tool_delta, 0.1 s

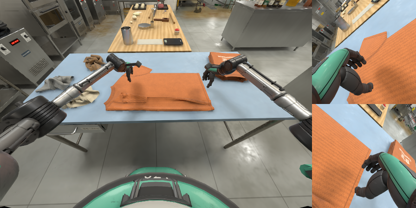R 323 444 516, 0 100 0, -3 0 100, 54, tips 15 12 124, 21 81 125, 4 82 125, -12 82 122, -28 84 109. L -173 445 576, 0 99 13, 1 13 -99, 54, tips 15 -12 124, 21 -81 125, 4 -82 125, -13 -82 122, -28 -84 109. Base. Head 0 48. Camera 1337, 0 79 61, 100 0 0

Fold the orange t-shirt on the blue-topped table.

R500500500500500500501t500501500i500500500m500500500r500500500l500499500 L500500500500500500501t500500500i500500500m500500500r500500500l500500500 B503500500
